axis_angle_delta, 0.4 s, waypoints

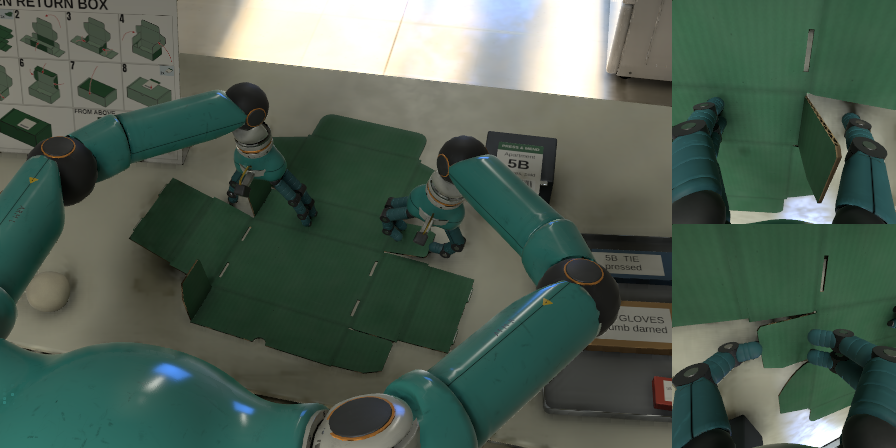R 619 -178 21, 10 30 -95, 11 95 31, 45, tips 0 -31 131, 12 31 131, -12 31 130. L 654 87 15, 5 -3 -100, 13 99 -3, 126, tips 0 75 145, 12 -73 147, -12 -74 146. Base. Camera -245 -333 1061, 63 21 -75, 25 -97 -6

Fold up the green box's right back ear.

right position: 0.3 1.7 2.7; rotation: 0.93 0.10 0.36 0.6; gripper: 3.8; thumb: 0.0 0.7 -0.3; index: 0.0 0.0 0.0; middle: 0.0 0.0 0.0
left position: -0.1 0.0 -1.7; rotation: -0.73 0.53 -0.43 0.6; gripper: 11.7; thumb: 0.0 -0.7 0.3; index: 0.0 0.0 0.0; middle: 0.0 0.1 0.0
